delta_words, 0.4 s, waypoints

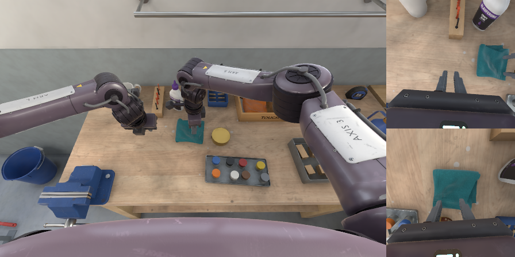R 2 620 422, 0 100 0, -11 0 99, 42. L -181 574 382, 1 94 33, 100 0 -1, 16. Base. Head 0 56. Camera 679, 0 83 55, 100 0 0

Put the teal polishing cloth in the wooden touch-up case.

R left 21 down 12 near 38 tipaway 1 cw 13 L right 0 B500500500
